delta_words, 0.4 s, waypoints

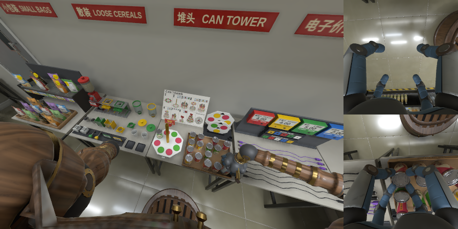R 393 852 231, 0 100 0, -45 1 89, 46, tips 0 -32 178, 33 0 177, 0 33 177, -32 0 177. L -750 907 145, 0 100 0, 89 0 45, 120, tips 0 70 179, 69 0 179, 0 -69 179, -69 0 179. Base. Camera 934, 0 76 65, 100 0 0

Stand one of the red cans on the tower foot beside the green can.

R up 16 tipaway 0 close 15t500518492i476500488m500476488r524500488 L right 0 open 1t500500500i500500500m500500500r500500500 B500500500
